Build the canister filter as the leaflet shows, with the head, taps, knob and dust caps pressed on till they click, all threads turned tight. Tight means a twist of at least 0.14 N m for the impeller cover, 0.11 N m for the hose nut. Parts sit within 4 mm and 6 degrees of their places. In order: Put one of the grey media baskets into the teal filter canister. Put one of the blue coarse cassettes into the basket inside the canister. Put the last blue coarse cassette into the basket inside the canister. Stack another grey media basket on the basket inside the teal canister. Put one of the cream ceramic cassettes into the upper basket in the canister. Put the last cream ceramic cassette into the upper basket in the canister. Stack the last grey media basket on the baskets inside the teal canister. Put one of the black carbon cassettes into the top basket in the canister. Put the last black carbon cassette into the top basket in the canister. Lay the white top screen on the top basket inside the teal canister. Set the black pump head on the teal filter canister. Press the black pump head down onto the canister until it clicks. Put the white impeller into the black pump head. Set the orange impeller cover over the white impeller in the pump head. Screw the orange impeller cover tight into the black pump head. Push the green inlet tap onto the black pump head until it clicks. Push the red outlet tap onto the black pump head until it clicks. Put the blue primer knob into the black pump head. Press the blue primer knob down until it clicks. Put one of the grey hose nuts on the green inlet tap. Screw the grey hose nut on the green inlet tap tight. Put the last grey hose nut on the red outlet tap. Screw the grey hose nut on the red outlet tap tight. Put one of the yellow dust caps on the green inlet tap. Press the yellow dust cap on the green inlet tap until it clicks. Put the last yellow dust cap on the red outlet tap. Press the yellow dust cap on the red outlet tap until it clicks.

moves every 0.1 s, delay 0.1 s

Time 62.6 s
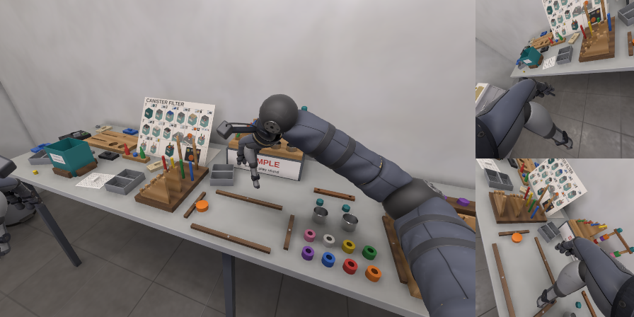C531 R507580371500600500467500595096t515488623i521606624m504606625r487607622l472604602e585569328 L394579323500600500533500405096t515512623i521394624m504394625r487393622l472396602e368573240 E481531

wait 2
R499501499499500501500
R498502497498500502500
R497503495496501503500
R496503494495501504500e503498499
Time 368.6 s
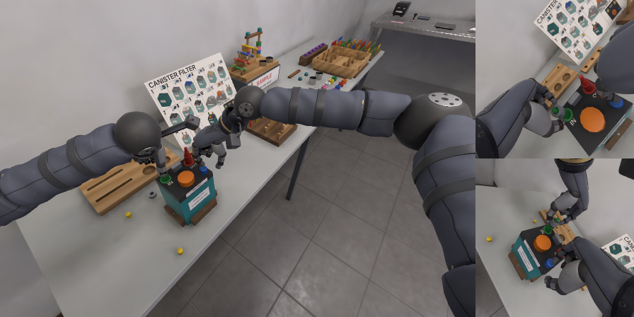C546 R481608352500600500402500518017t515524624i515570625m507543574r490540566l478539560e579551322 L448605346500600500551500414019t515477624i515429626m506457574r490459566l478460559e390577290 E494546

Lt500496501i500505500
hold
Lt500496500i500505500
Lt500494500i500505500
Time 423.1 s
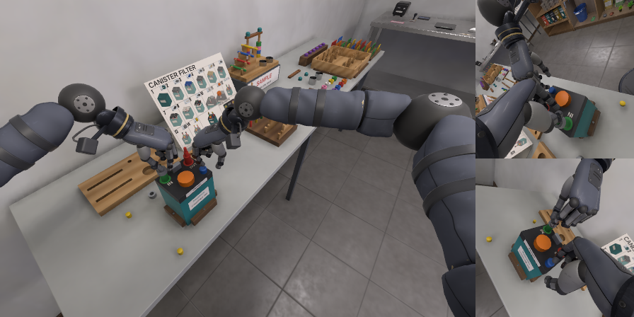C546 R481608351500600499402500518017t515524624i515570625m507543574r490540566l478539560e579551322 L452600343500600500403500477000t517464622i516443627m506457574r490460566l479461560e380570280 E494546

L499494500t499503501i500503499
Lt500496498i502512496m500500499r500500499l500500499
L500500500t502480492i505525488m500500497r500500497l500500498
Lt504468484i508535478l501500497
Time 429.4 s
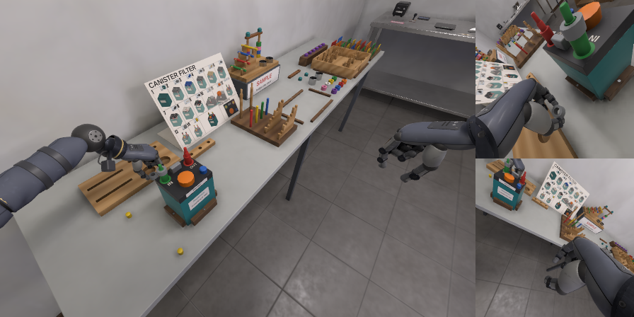C546 R584583325500600500439499580017t515524624i515570625m507543574r490540566l478539560e639558241 L430632369500600499422500437011t516473624i516437625m507456566r491459558l479460553e384579283 E494546

L519466527501472500500m500500497r499499498
L521465519501472500500
L522465510500471500500
L524465501500471500500m500499499r500498499l500499499
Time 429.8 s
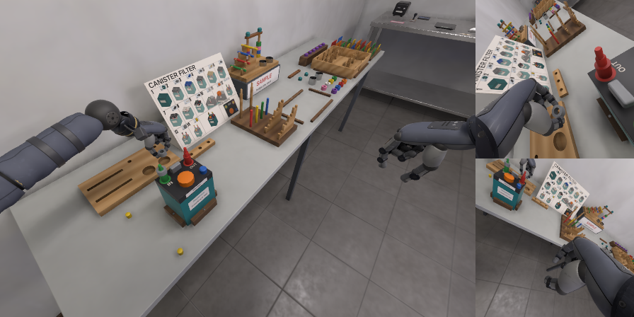C546 R584583325500600500439500580017t515524624i515570625m507543574r490540566l478539560e639558241 L439617379500600500454500411011t516473624i516437625m507456563r490458556l479460551e388572289 E494546

L525466492500471500500e507483511
L526466483500472500500e508484511
L527466477500472500500e511483513
L528467473500472500500
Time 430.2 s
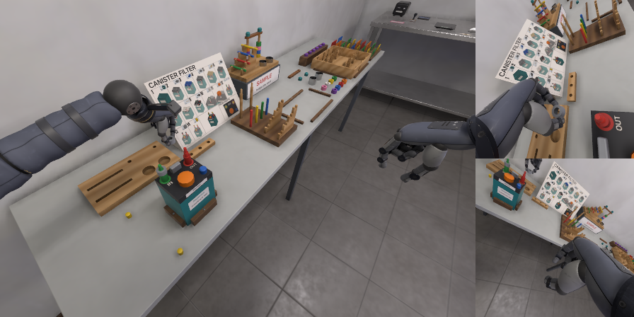C546 R584583325500600500439500580017t515524624i515570625m507543574r490540566l478539560e639558241 L450602374500600500495500400012t516473624i516437625m507455563r490457556l478459551e392565294 E494546

L526472473499474500500
L523482475499477500500
L516497482499484500500
L507513491499493500500
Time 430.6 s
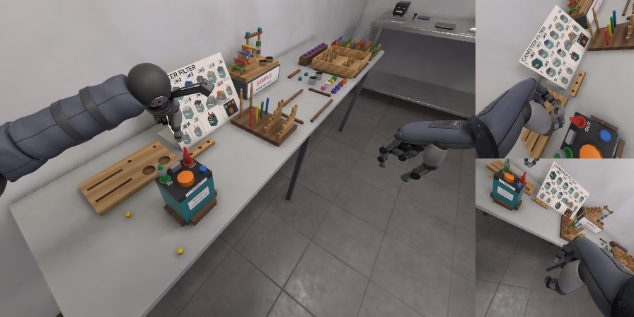C546 R584583325500600500439499580017t515524624i515570625m507543574r490540566l478539560e638558241 L461591364500600501531501405012t516473624i516437625m507455562r490457556l478459551e400561301 E494546

R499500500 L501517498
L499509500
L500502500
hold
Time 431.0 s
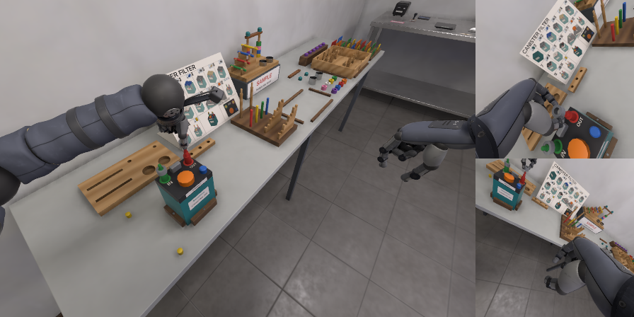C546 R584583325500600500439500580017t515524624i515570625m507543574r490540566l478539560e639558241 L462596362500600501534501406012t516473624i516437625m507455562r490457556l478459551e400563300 E494546

hold
L500501500499499500500
L499504500
L499505501498500501500
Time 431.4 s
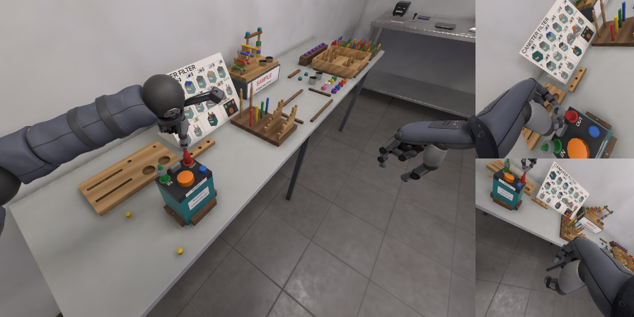C546 R584583325500600500439499580017t515524624i515570625m507543574r490540566l478539560e638558241 L462596362500600500535500406012t516473624i516437625m507455562r490457556l478459551e400564301 E494546

L500506501
L501505500
L500506499
L500505499
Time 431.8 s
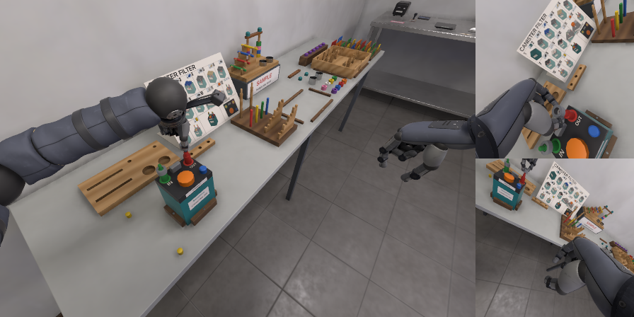C546 R584583325500600500439499580017t515524624i515570625m507543574r490540566l478539560e638558241 L462599363499600498535499406012t516473624i516437625m507455562r490457556l478459551e401565301 E494546

L500505500
L500506500
L500506500
L500506500
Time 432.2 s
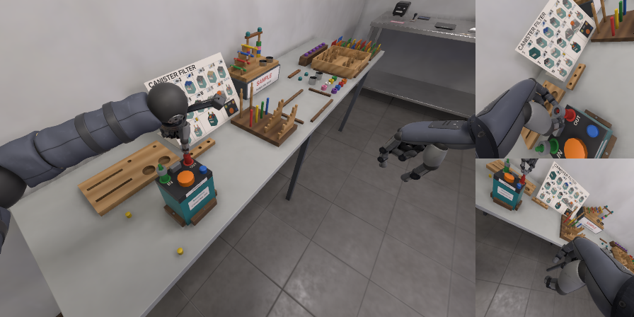C546 R584583325500600500439499580017t515524624i515570625m507543574r490540566l478539560e639558241 L462601363499600498535499406012t516473624i516437625m507455562r490457556l478459551e401566301 E494546

L499506500
L499505500
L500505499
L500505500
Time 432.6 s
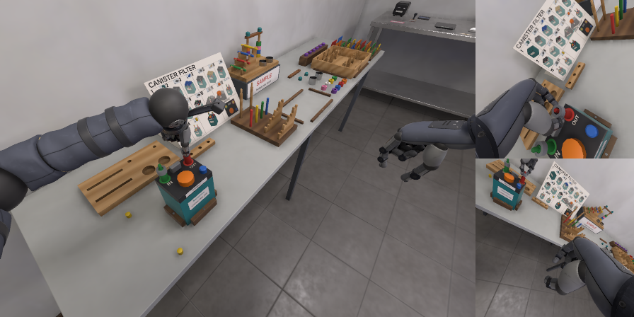C546 R584583325500600500439499580017t515524624i515570625m507543574r490540566l478539560e639558241 L462604363499600498535499406012t516473624i516437625m507455562r490457556l478459551e401567300 E494546

L500503500
hold
hold
L501501500500510500500t500489497i501510497
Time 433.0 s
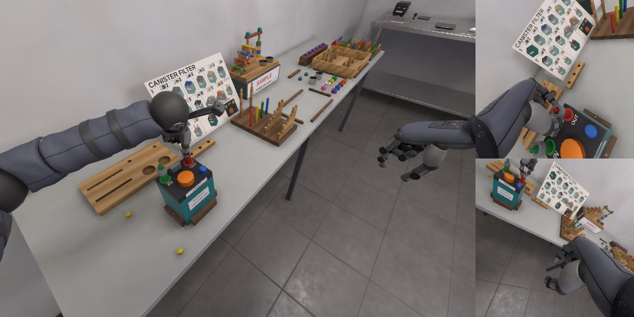C546 R584583325500600500439499580017t515524624i515570625m507543574r490540566l478539560e639558241 L462605363499600498535499406011t516472624i516436625m507455562r490457556l478459551e401568300 E494546

L501501500500523500500i501511497e484496490
L500501500500537500500
L500501499500547500500
L500501499500550499500
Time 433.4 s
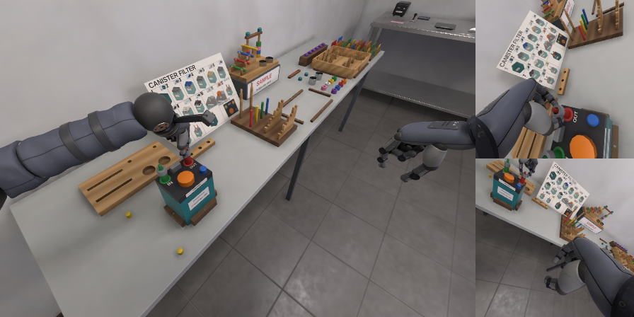C546 R584583325500600500439499580017t515524624i515570625m507543574r490540566l478539560e639558241 L462605363497600499484498401011t515472624i515436625m507455562r490457556l478459551e392567294 E494546

L501501500500550499500e483485488
L500500500500547500500e490477495
L500500500500543500500
L500500500500543499500
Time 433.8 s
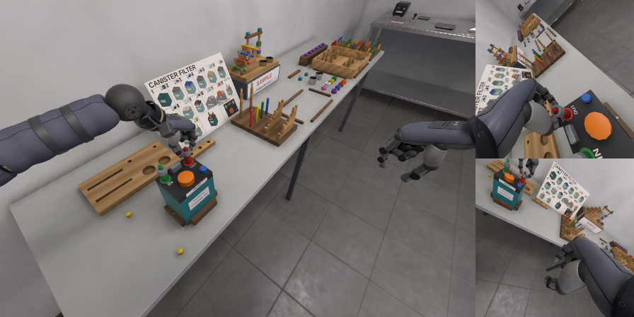C546 R584583325500600500439499580017t515524624i515570625m507543574r490540566l478539560e639558241 L462605363497600501424498435011t516472624i515436625m507455562r490457556l478459551e388562292 E494546

L500500500500545499500
L500500500500547500500
L500500500500550500500
L500501500500552500500e539498526
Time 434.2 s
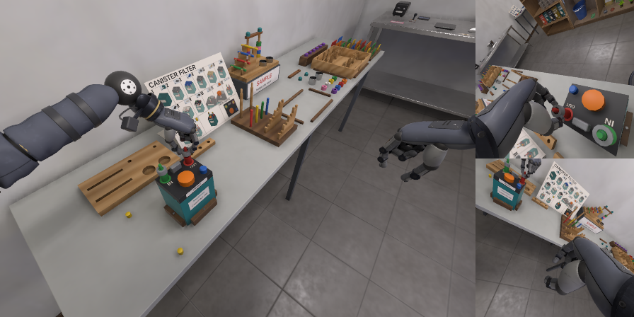C546 R584583325500600500439499580017t515524624i515570625m507543574r490540566l478539560e639558241 L462605362499600502400499500011t516472624i515436625m507455562r490457556l478459551e398565299 E494546

L500500500500553500500
L500500500500552501500
L500500499500543501500
L500500499500530501500
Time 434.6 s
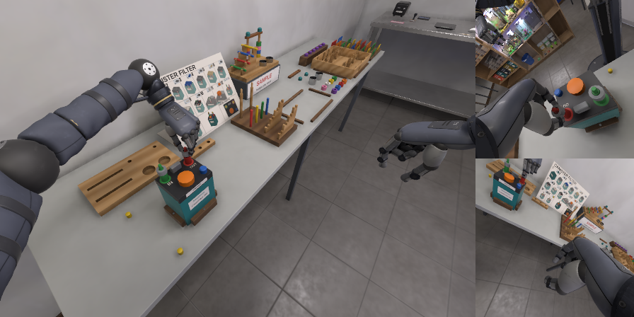C546 R584583325500600500439499580017t515524624i515570625m507543574r490540566l478539560e638558241 L462605362501600502425500567011t517472624i515437625m507455562r490457556l478459551e417562309 E494546

L500500500500516501500
hold
hold
Lt498489497i502511497
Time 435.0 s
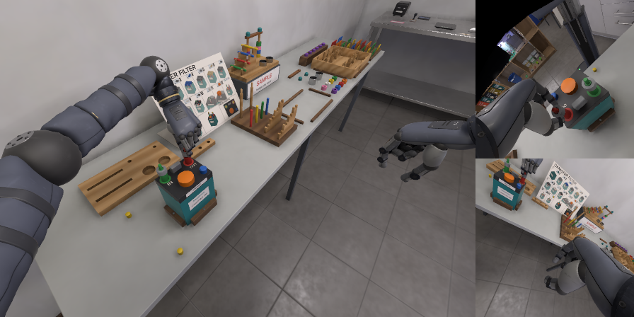C546 R584583325500600500439499580017t515524624i515570625m507543574r490540566l478539560e639558241 L462605362501600502436500576011t517472624i515437625m507455562r490457556l478459551e422561311 E494546

Lt498492498i501509498
L500499500499500501500t499497499i500503499
L500498500498499501500t500501500i500499500
L500499500499494501500t500502500i500498500
L500499500500487501500t500503500i500497500e485499496
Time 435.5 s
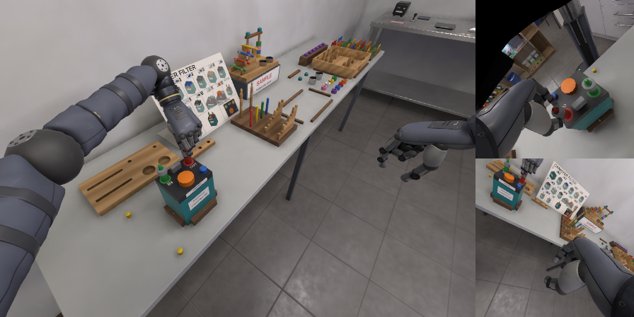C546 R584583325500600500439499580017t515524624i515570625m507543574r490540566l478539560e639558241 L462605362500600500434500575013t516474624i515435625m507455562r490457556l478459551e422561311 E494546

L499500500500472500500
L499500500500457500500
L499500500500451499500i500497500m500501504r500501502l500501501
L499499500501450499500m500502507r500502506l500502505e451505472
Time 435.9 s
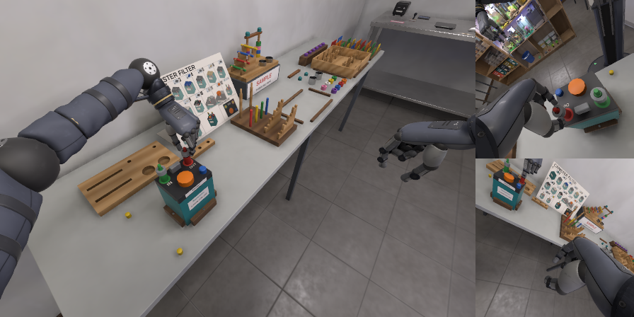C546 R584583325499600500439499580017t515524624i515570625m507543574r490540566l478539560e638558241 L462605362499600500407499536017t516476624i515433625m507455563r490457556l478459551e405564303 E494546

L499500499501450500500t499501501m500502508r500502504l500501504
L500500499500450500500i500499500m499500506r500503504l501501506
L501500500500452499500i500499500m499499505r500502504
L500499500501455499500m500500502l501501504e480489484
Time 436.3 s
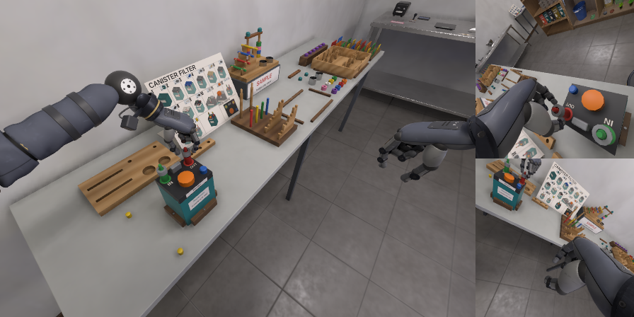C546 R584583325499600500439499580017t515524624i515570625m507543574r490540566l478539560e639558241 L462605362499600499407498463018t515477624i515430625m506457571r490460561l478461556e390563293 E494546

L500500500501457499500m500500502l500500502
L500500500500458499500r500500502
L500500500500457500500l500500501
L500500500500455500500m500499501
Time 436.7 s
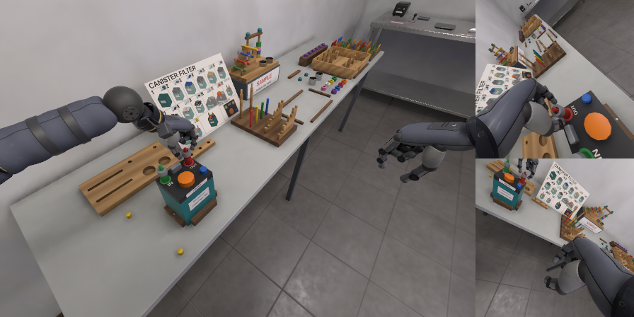C546 R584584325500600500439499580017t515524624i515570625m507543574r490540566l478539560e639558241 L462606362500600500448499414019t515477625i515429625m506457573r490461565l478461559e388560291 E494546

L501499501500453500500r500499501
L500500501500451500500
L500500501500450500500
L500500500500450500500
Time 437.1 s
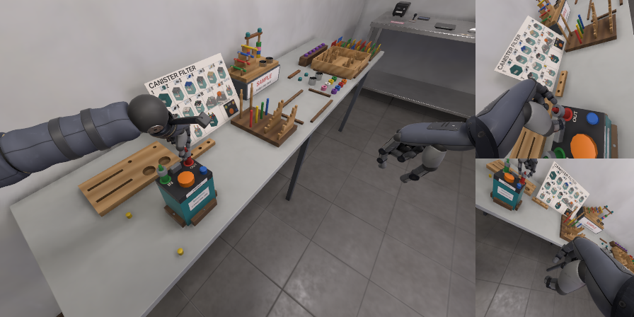C546 R584584325500600500439499580017t515524624i515570625m507543574r490540566l478539560e639558241 L462606362501600500517500401019t515477625i515429625m506456574r490460566l478461560e397561299 E494546

L500500500499453501500
L500500500499462501500e533501518
L500500499499474501500e523495512
L499500499499487501500
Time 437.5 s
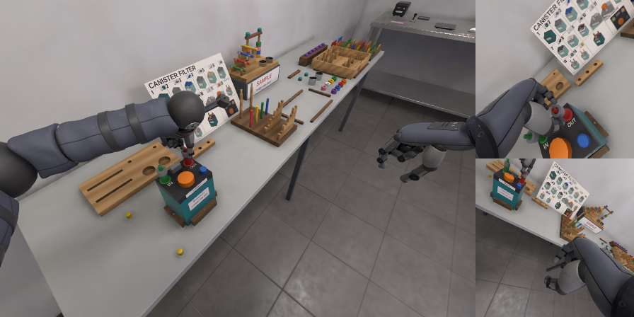C546 R584583325500600500439499580017t515524624i515570625m507543574r490540566l478539560e638558241 L462605362501600500571500430019t515477625i515429625m506456574r490460566l479461560e409560306 E494546

hold
hold
hold
Lt500494500i500504500
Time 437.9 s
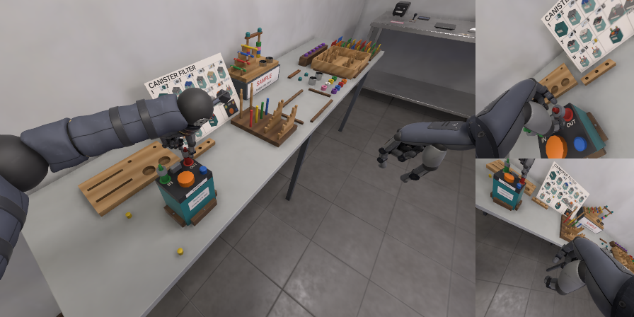C546 R584583325500600500439499580017t515524624i515570625m507543574r490540566l478539560e639558241 L462605362500600500576500435019t515477625i515429625m506456574r490460566l479461560e411560307 E494546

hold
Lt500494500i500504500
Lt500499500i500505500
hold
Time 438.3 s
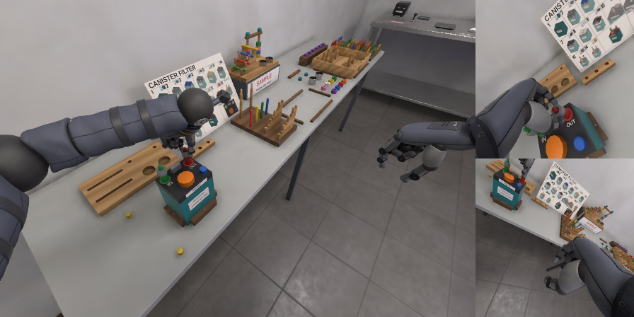C546 R584583325500600500439499580017t515524624i515570625m507543574r490540566l478539560e638558241 L462605362500600500576500434012t515472625i515433625m506456574r490460566l479461560e410560307 E494546

Lt500498499i500501500
Lt500492498i500504499m500500499r500500499l500500499
Lt501487496i501509497m500500497r500500497l501500497
L500500500500503500500t501485496i502512496
L499500500500512500500m500500497r500500497
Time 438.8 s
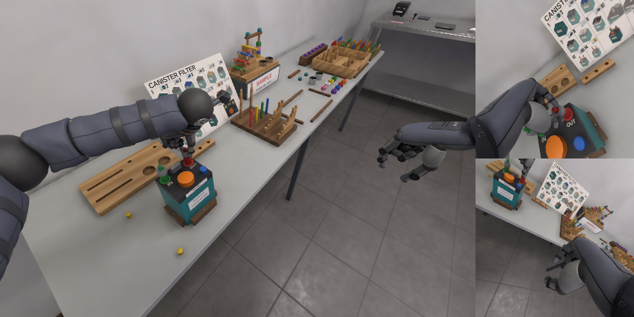C546 R584583325500600500439499580017t515524624i515570625m507543574r490540566l478539560e638558241 L462605362500600500574500433010t515471624i515435625m506456572r490460564l479461557e410560306 E494546

L499500500500523499500m500500497r500500497l501500497e479496490
L499500500500537499500m500500497
L499500500500546500500m500500497r500500497
L500500500500549500500m500500497r500500497l500500498e464499476
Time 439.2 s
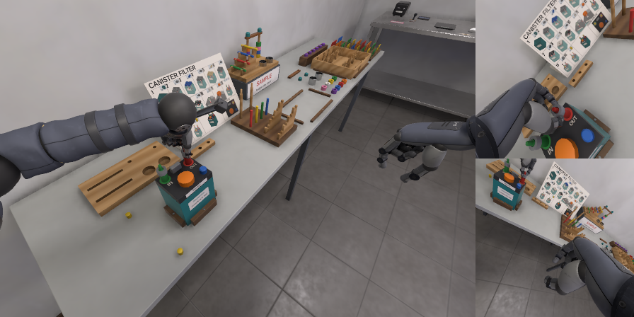C546 R584583325499600500439499580017t515524624i515570625m507543574r490540566l478539560e639558241 L462605362500600499532499405010t516470624i516435625m507456568r491460561l479461555e398559300 E494546

L500500500500550499500
L500500500500549499500m500500497r500499498l500499498
L500500500500548499500e481495484
L500500500500545499500i501512497m500500497r499499498
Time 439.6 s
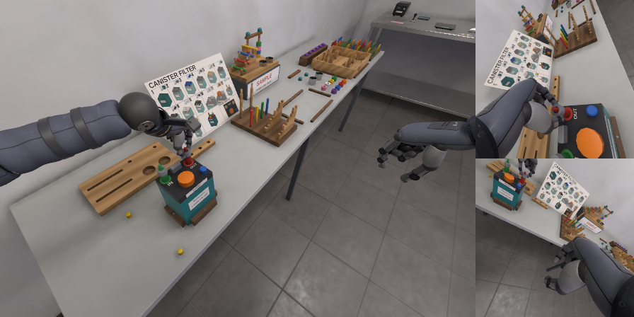C546 R584583325500600500439499580017t515524624i515570625m507543574r490540566l478539560e639558241 L462605362499600499460499408009t516470624i516435625m507456565r491459558l479460552e388558292 E494546

L501500500500543499500
L501500500500542499500t500488497m500499498r499499499l500499499
L501500500500542500500
L501500500500544500500
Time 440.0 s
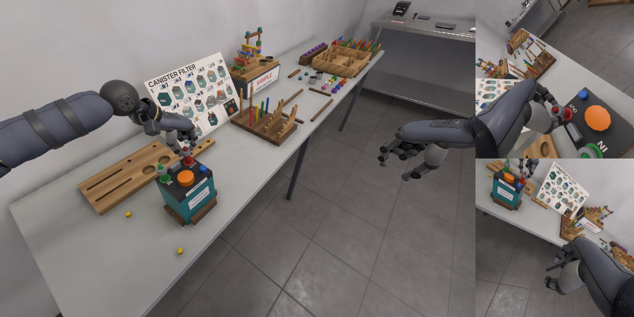C546 R584582325500600500439499580017t515524624i515570625m507543574r490540566l478539560e639558241 L462605362499600499413499450010t516470624i515435625m507455563r490459557l479459552e389560293 E494546

L501500500500547500500r500498499l500499499e525506519
L501500500500550500500
L501500499500551500500
L501500499500551500500e546493526
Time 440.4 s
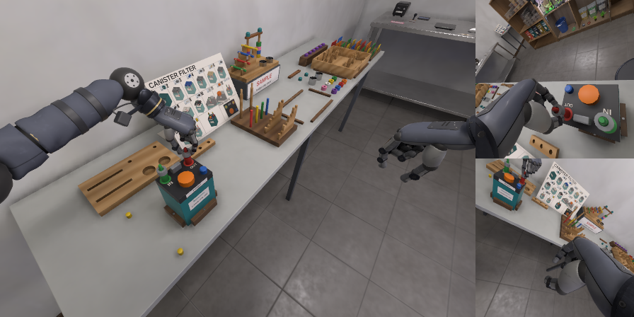C546 R584583325500600500439500580017t515524624i515570625m507543574r490540566l478539560e639558241 L462606362500600500402500520010t516470624i515435625m507455562r490457556l478458551e403563302 E494546

L500500499500551500500
L500500499500547500500
L501499499500536501500
L500499499500524502500
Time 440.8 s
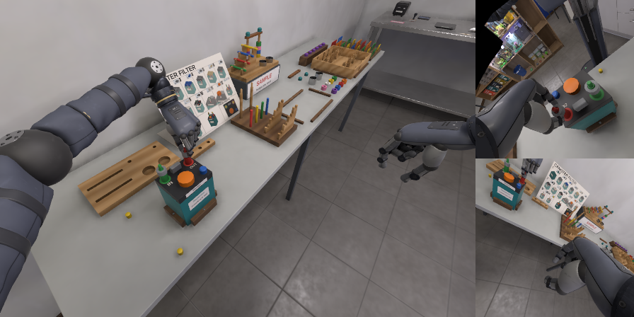C546 R584583325500600500439500580017t515524624i515570625m507543574r490540566l478539560e638558241 L462605362501600500435501576010t516471624i515435625m507455562r490457556l478458551e423560311 E494546

L499500499500512502500
hold
hold
L500499499t499489497i502510497
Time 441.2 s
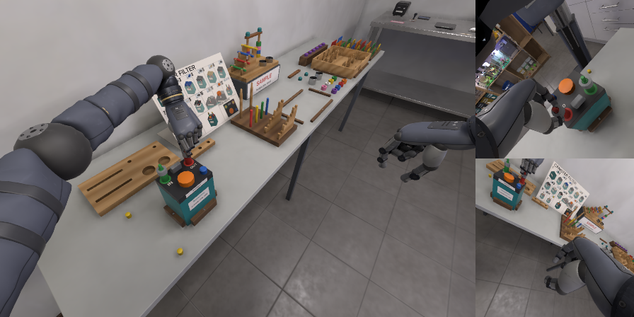C546 R584583325500600500439499580017t515524624i515570625m507543574r490540566l478539560e639558241 L462606362500600500444501583010t516471624i515435625m507455562r490457556l478458551e427559312 E494546

L500499499501499501500t500495499i501504499
L500499499501493501500t500501500i500499500e489499498
L500499499500485501500t500502500i500498500
L500500499500470500500t500503500i499497500
